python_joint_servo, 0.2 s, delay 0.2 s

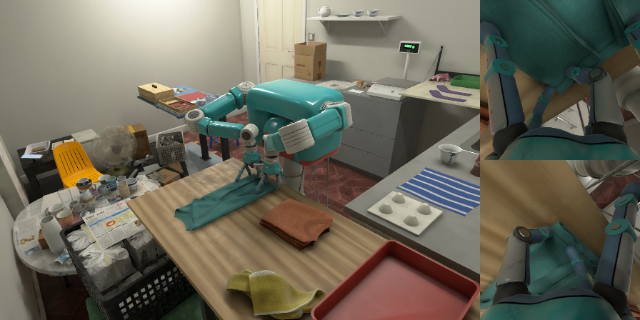R joints 75 24 -83 128 71 -86 28, 235 -33 17, 0 4 -100, 0 100 4, 30, tips 0 -22 123, 91 0 113, 0 22 123, -96 0 108. L joints 94 35 -103 137 -107 62 33, 239 95 18, 0 -4 -100, 1 -100 4, 29, tips 0 21 123, 90 0 114, 0 -21 123, -90 0 114. Torso joints 473. Base. Camera 1027 943 760, -53 -71 -46, -78 62 -7
right.servo_j([1.310, 0.420, -1.450, 2.227, 1.239, -1.502, 0.491])
right.gripper.move(0.030)
right.move_thumb(0.000, -0.022, 0.123)
right.move_index(0.091, 0.000, 0.113)
right.move_middle(0.000, 0.022, 0.123)
right.move_ring(-0.096, 0.000, 0.108)
left.servo_j([1.648, 0.613, -1.800, 2.383, -1.873, 1.090, 0.580])
left.gripper.move(0.029)
left.move_thumb(0.000, 0.021, 0.123)
left.move_index(0.090, 0.000, 0.114)
left.move_middle(0.000, -0.021, 0.123)
left.move_ring(-0.090, 0.000, 0.114)
torso.move(0.473)
base.move(0.000, 0.000, 0.000)

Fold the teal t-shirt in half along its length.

right.servo_j([1.307, 0.420, -1.455, 2.225, 1.233, -1.500, 0.491])
right.gripper.move(0.031)
right.move_index(0.094, 0.000, 0.110)
left.servo_j([1.641, 0.608, -1.804, 2.380, -1.883, 1.090, 0.584])
left.gripper.move(0.030)
left.move_index(0.094, 0.000, 0.110)
left.move_middle(0.000, -0.022, 0.123)
left.move_ring(-0.094, 0.000, 0.110)
